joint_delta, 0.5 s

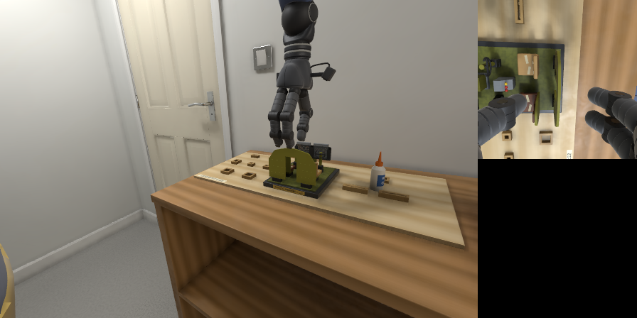R joints 120 35 -120 114 -69 21 -10, 685 -171 157, -8 2 -100, -99 8 8, 71, tips 0 -48 177, 15 45 179, -15 46 178. Torso joints 621. Base. Camera 170 -375 277, 77 56 -30, 57 -82 -7

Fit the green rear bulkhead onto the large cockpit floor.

R542514477417459558390529t500486500i500515500m500515500 B500500500
